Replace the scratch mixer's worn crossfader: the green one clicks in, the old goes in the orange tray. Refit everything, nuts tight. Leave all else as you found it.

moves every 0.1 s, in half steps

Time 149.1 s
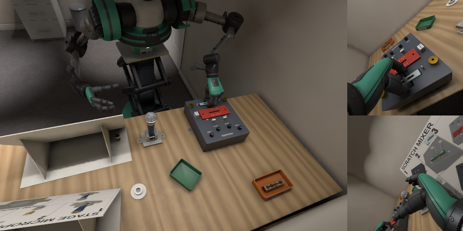C549 R449632389599484503503499400096t515488623i521606624m504606625r487607622l472604602e373641491 L560667420499600497470503595017t516471625i524438625m506440624r490457556l478458551e593603520

Lt500502499i500496500m500496500
Lt500503500i501495501m500494501
Lt500504500i501495500m501493501
Lt500505501i501495501m501492502
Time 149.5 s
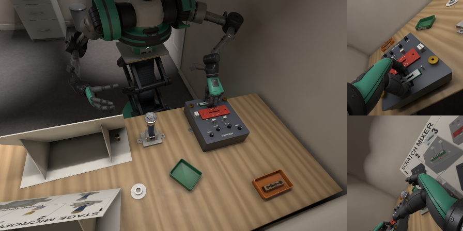C549 R449632389599484503503499400096t515488623i521606624m504606625r487607622l472604602e373641491 L560667421498600497470502595019t516471624i524436625m506439623r490457556l478458551e593603520

Lm501492503
L500500498502498500500t500506501m501491503
L500494498t500507501i501495501
L500488498504498499500t499504501i500503501m499494503r500503510l501502509
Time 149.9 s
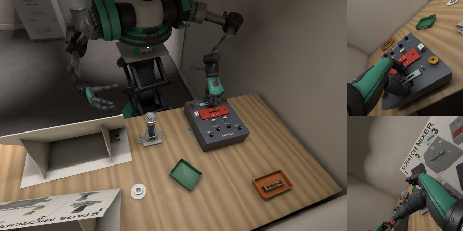C549 R449632389599484503503499400096t515488623i521606624m504606625r487607622l472604602e373641491 L560667421499600498469502595021t516471624i524435625m507436624r490457556l478458551e593603520

L500484500503496497500t499502501m499497502
L498486500503496497500i499506500
Li499508499r500500503
Li500507500
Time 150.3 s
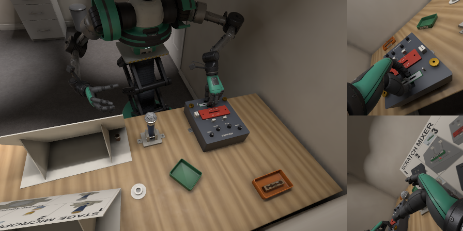C549 R449632389599484503503499400096t515488623i521606624m504606625r487607622l472604602e373641491 L559664421500600500467500594022t515474625i524440626m506432626r490460566l479461560e593602518

Li500506500
Li500506500
Lt500497499i500502499m500502499
L500502500t500494499i499502499m500504499r500500498l500500498
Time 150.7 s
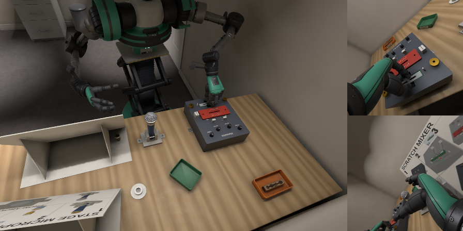C549 R449632389599484503503499400096t515488623i521606624m504606625r487607622l472604602e373641491 L560664421500600500467500594018t515473624i524447626m506433625r490460566l479460560e593602518

L500506500t500494500i500502500m500505500r499500500l500501500
L500510502i500499500r500500501
L500512502t500497501m500504501r500500501l500500501
L500516502t500496500i500499500m500505500
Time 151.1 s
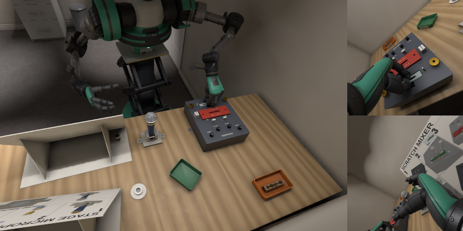C549 R449632389599484503503499400096t515488623i521606624m504606625r487607622l472604602e373641491 L560665420501600499467501594009t515467624i524447625m506438626r490460566l479461560e593603518

L500520502t500495500m500505500
L501524504502500501500t500494500i500498501m500506500
L501528504t500494500m500505500
Lt500499499
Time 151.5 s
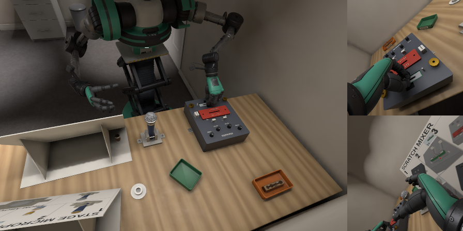C549 R449632389599484503503499400096t515488623i521606624m504606625r487607622l472604602e373641491 L559665420500600498467502594003t515464625i523448625m506443626r490460566l479461560e593603518

L501520506t501494498i500501500m500502498r500500499l500500499
L501512506m500503498r500500497l500500497
L501504506
L501498504r500500497l501500497
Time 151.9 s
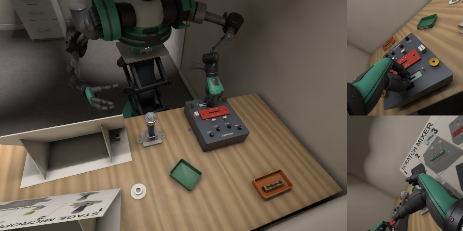C549 R449633389599484503503499400096t515488623i521606624m504606625r487607622l472604602e373641491 L559665420500600499467501594003t515463625i523448625m506442626r490460564l478461557e593603518

L501492504r500499498l501499498
L500488502
hold
Lt500496499i500504499r500500499
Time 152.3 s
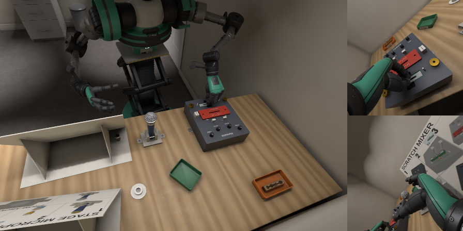C549 R449632389599484503503499400096t515488623i521606624m504606625r487607622l472604602e373641491 L560664421500600500467500594000t516462624i523447626m506446625r490459562l479460555e593603518

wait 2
Lt500498499i499501499
Lt500499500i499499500m500499500
Lt500501500i500498500
Lt500502500i500498500m500498500
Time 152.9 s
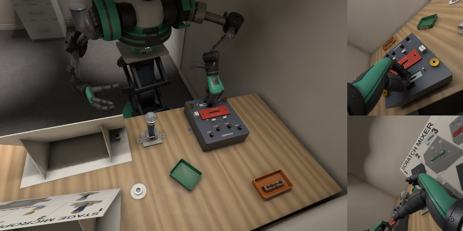C549 R449632389599484503503499400096t515488623i521606624m504606625r487607622l472604602e373641491 L560664421500600500467500594002t515462625i524446626m506445625r490459561l479460555e593603518

Lt500502500i500497500m500497500
Lt500503500i500497500m500497500
Lt500508500i500490500m500492500r500500502l500500502
Lt500506500i500492500
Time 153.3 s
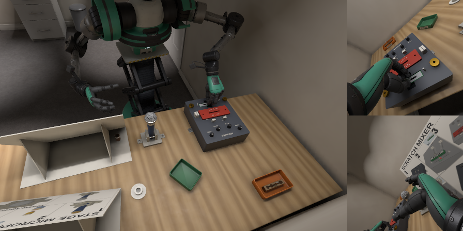C549 R449632389599484503503499400096t515488623i521606624m504606625r487607622l472604602e373641491 L560664421500600500467500594010t515466625i524442626m506441625r490459562l479460556e593603518

Lm500495501r500500502
Lr500500502l500500502
Lr500500502
Lr500500502
Ll500501501
L500498500
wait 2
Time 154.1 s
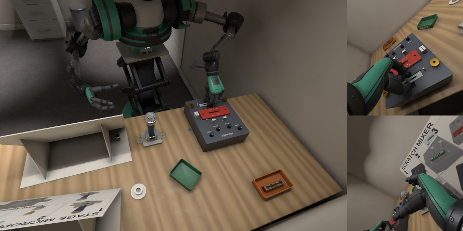C549 R449632389599484503503499400096t515488623i521606624m504606625r487607622l472604602e373641491 L560664421500600500467500594020t515470625i524436626m506436626r490459566l478461559e593603518

L500496502
L500490502
L500484500
L500478500
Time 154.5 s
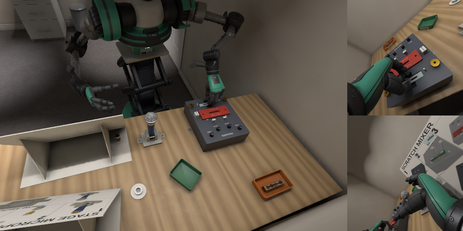C549 R449632389599484503503499400096t515488623i521606624m504606625r487607622l472604602e373641491 L560662421500600500467500594020t515470625i524436626m506436626r490459566l478461559e593602519

L500472500
L498470500e502482500
L498478500
hold
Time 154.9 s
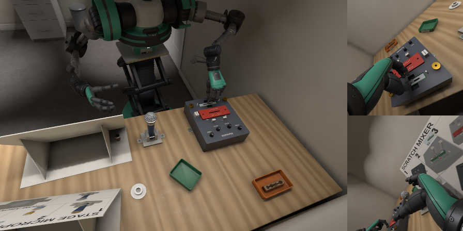C549 R449632389599484503503499400096t515488623i521606624m504606625r487607622l472604602e373641491 L560656421500600500467500594020t515470625i524436626m506436626r490459566l478461559e593599519

hold
hold
Lt500502500i500498500m500501499
Lt499510501i499488502m499508494
Lt499524502i497473502m499519477
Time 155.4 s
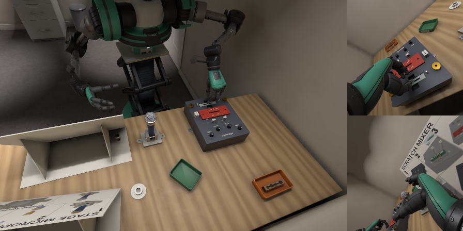C549 R449632389599484503503499400096t515488623i521606624m504606625r487607622l472604602e373641491 L560656421500600500467500594026t515476625i523428627m506441621r490459566l478461559e593599519

Lt500535500i496466499m500519461
Lt501532497i493472496m501511459
Li494485496m501503476
hold
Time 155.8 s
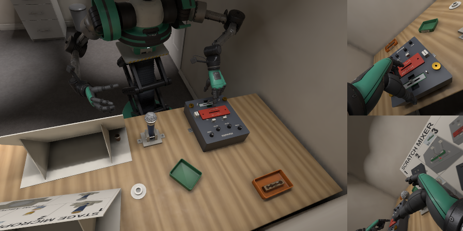C549 R449632389599484503503499400096t515488623i521606624m504606625r487607622l472604602e373641491 L560656421500600500467500594070t515511623i516395624m506457578r490459566l478461559e593599519

Lm500499496
Lm500499497
L502498491t500495501i500505501
L507500476t500489501i500511501
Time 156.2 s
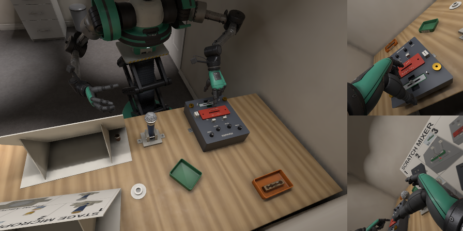C549 R449632389599484503503499400096t515488623i521606624m504606625r487607622l472604602e373641491 L560656419500600500467500594067t515509624i515398625m506456575r490459566l478461559e593599518

L510500456t500488501i500511501
L514502439t500489499i500512495
L516506437t500489494i500507497
L512512448498500500500t500494495i500506493
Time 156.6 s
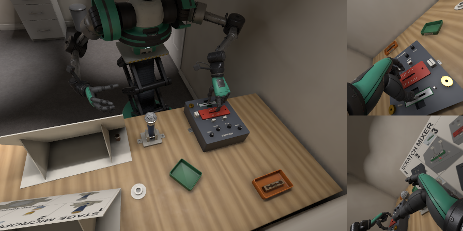C549 R449633389599484503503499400096t515488623i521606624m504606625r487607622l472604602e373641491 L563657407500600500467500594044t516493621i516413622m506456575r490459566l478461559e591601509

L509520467t499496493
L505526485498500499500t500498501i500505498m500500499
L501522496t501500500i499500499
L500510498t499500498
